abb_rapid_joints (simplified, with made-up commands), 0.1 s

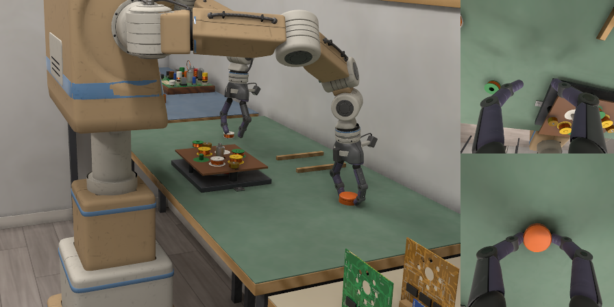R joints 92 21 -127 61 -51 13 -138, 522 -293 16, 13 1 -99, 9 -100 0, 40, tips 0 -28 145, 0 28 146. L joints 99 15 -117 82 -65 17 -95, 416 173 70, -9 -5 -99, 29 -96 2, 47, tips 0 32 146, 0 -32 147. Torso joints 557. Base. Camera -310 -1436 543, 39 87 -30, 92 -40 3
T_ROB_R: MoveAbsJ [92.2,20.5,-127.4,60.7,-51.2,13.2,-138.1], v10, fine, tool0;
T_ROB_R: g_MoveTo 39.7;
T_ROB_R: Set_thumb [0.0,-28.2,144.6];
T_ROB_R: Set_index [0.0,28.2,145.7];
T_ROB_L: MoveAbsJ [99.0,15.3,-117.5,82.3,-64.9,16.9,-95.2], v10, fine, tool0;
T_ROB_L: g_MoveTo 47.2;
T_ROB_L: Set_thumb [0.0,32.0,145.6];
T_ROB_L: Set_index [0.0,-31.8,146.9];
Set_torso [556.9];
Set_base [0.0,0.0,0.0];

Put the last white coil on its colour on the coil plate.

T_ROB_R: g_MoveTo 24.8;
T_ROB_R: Set_thumb [0.0,7.0,128.9];
T_ROB_R: Set_index [0.0,-21.8,116.7];
T_ROB_L: MoveAbsJ [100.0,19.4,-121.8,80.5,-62.9,17.3,-107.3], v300, fine, tool0;
T_ROB_L: Set_thumb [0.0,32.2,145.7];
T_ROB_L: Set_index [0.0,-31.6,147.0];
Set_base [-0.1,0.2,0.0];
